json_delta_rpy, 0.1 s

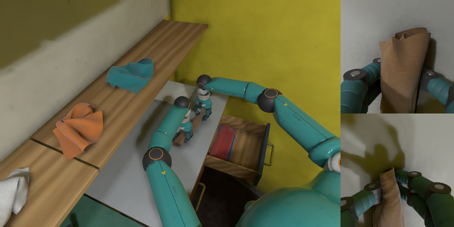R 672 -185 838, -2 0 -100, -88 -47 1, 4, tips 0 -18 146, 12 4 148, -12 3 147. L 604 -21 838, 1 0 -100, 91 41 0, 17, tips 0 29 146, 12 -4 148, -12 -6 148. Base. Camera 62 293 1659, 64 -30 -71, -49 -87 -7

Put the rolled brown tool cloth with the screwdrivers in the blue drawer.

{"right": {"grip": 0.00, "thumb": {"thumb_x": 0.0, "thumb_y": 4.0, "thumb_z": -2.3}, "index": {"index_x": 0.0, "index_y": -2.1, "index_z": -1.2}, "middle": {"middle_x": 0.0, "middle_y": -2.4, "middle_z": -2.1}}, "left": {"grip": 0.00, "thumb": {"thumb_x": 0.0, "thumb_y": -3.8, "thumb_z": 0.0}, "index": {"index_x": 0.0, "index_y": 3.8, "index_z": -1.0}, "middle": {"middle_x": 0.0, "middle_y": 2.8, "middle_z": -0.9}}}
